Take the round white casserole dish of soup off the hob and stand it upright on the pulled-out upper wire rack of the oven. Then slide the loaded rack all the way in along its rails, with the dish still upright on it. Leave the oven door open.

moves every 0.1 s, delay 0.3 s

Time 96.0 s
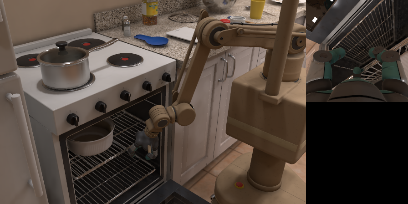C529 R487714525463592516416460536061t500460620i535520619m464521620e555585533

hold
R500500499
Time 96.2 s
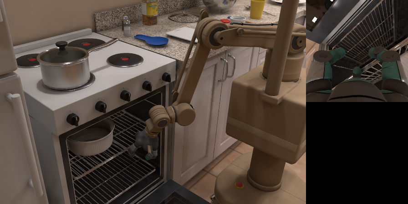C529 R487714525463592516416460536061t500460620i535520619m464521620e555585533

hold
R500500500
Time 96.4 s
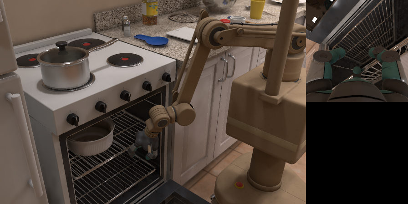C529 R487714525463592516416460536060t500460620i535520619m465520620e555585533

hold
R500500500
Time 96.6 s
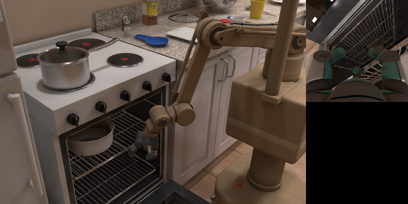C529 R487715525463592516416460536060t500460620i535520619m465520620e555585533

hold
R499500501
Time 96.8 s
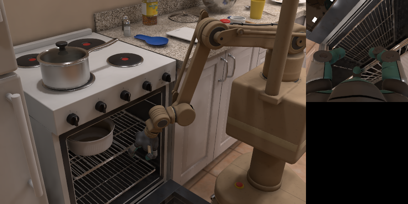C529 R487715525463592516416460536060t500460620i535520619m465520620e555585533

R498499503
R496499504
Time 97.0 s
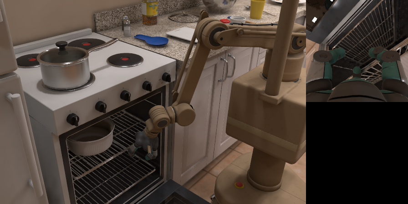C529 R487715525463592516416460536060t500460620i535520619m465520620e555585533

R495500504
R495500504
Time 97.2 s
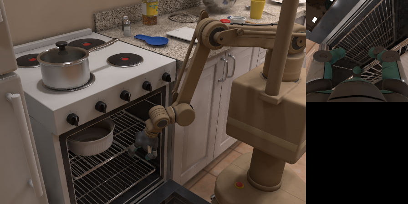C529 R487715525463592516416460536060t500460620i535520619m465520620e555585533

R496500504500499501500
R496499505m498501500
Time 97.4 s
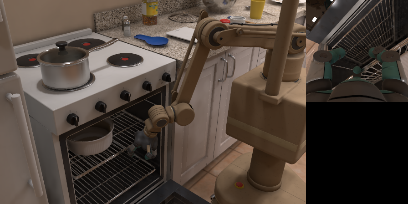C529 R486715526463592516416460536060t500460620i535520619m466520620e555585534

R496499505
R496500504
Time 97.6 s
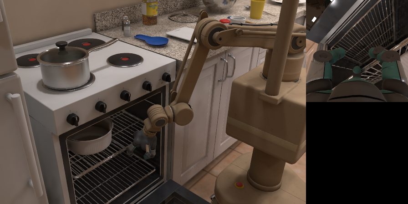C529 R485715527463592516416460536060t500460620i535520619m466520620e555585534

R495500505
R500500500m495503501
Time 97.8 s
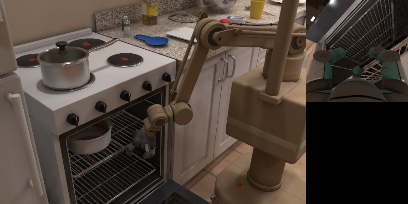C529 R484715527462591516416459535059t500460620i535520619m466519619e555586535

hold
R501500499m493504502
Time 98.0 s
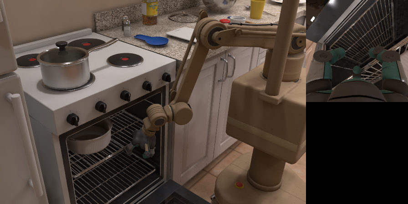C529 R484715528462591516416459536058t500460620i535520619m468518619e554586535

Rm494504501
R500500501
